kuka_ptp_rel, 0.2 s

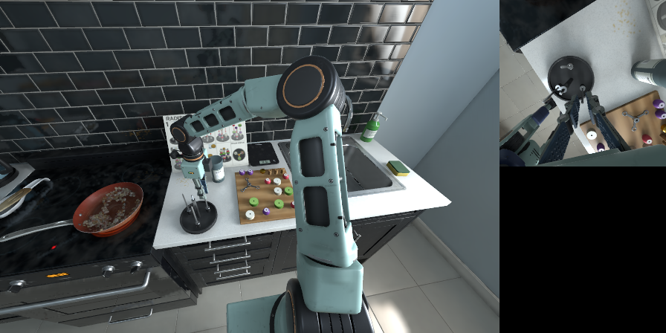R joints 11 40 56 100 -38 60 -20, 468 239 135, 0 1 -100, 98 -22 0, 18. Torso joints 442. Base. Camera 3 123 670, 74 -11 -67, -14 -99 0

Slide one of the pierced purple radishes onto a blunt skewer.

PTP_REL {A1 0.54, A2 -1.15, A3 0.82, A4 -0.54, A5 1.21, A6 1.33, A7 -0.80}
